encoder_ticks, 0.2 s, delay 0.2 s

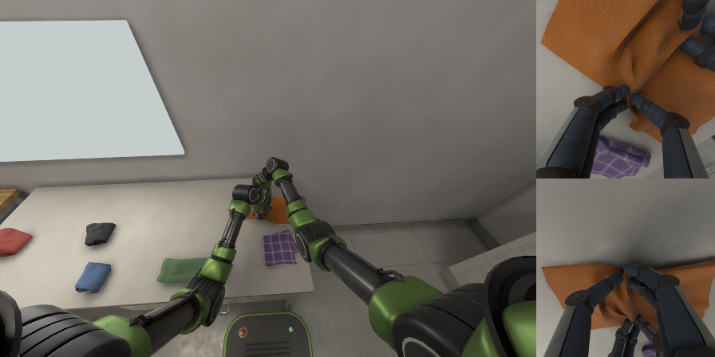R joints -15 37 57 37 -80 109, 668 -4 818, -1 -2 -100, -12 -99 2, 1, tips 0 -11 146, 12 6 147, -12 8 147. L joints -20 15 91 24 -75 142, 562 4 818, 0 2 -100, 53 -85 -2, 0, tips 0 15 146, 12 -3 146, -12 -1 147. Torso joints 597. Base. Head -3 49. Camera 111 -4 1600, 66 -3 -75, -5 -100 0
1881,2465,2695,2464,1142,3291,1,0,-11,146,12,6,147,-12,8,147,1821,2216,3085,2317,1200,3661,0,0,15,146,12,-3,146,-12,-1,147,597,0,0,2048,2016,2602

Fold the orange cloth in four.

1881,2463,2727,2460,1121,3308,0,0,3,140,12,-6,142,-12,-4,142,1821,2219,3109,2316,1173,3672,0,0,0,140,12,6,142,-12,9,142,597,0,0,2048,2015,2603
